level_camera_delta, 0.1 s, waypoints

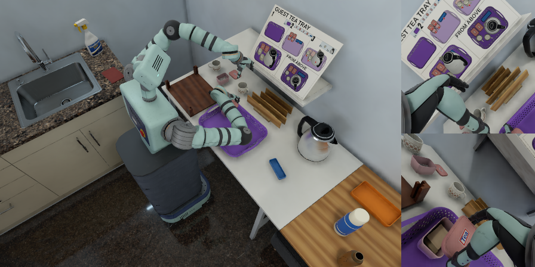R 92 1211 1023, 1 100 0, 81 -1 58, 81, tips 13 -9 103, 17 86 105, 3 86 105. L 165 966 1035, 0 100 0, -83 0 -56, 80, tips 13 7 104, 18 -86 105, 3 -85 105. Base. Camera 1318, -6 83 56, 100 8 0

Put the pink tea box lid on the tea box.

R499500504501498500488t500507502i500496501m500498500 L500500499500500500499t500500500i500500500m500499500 B500501500
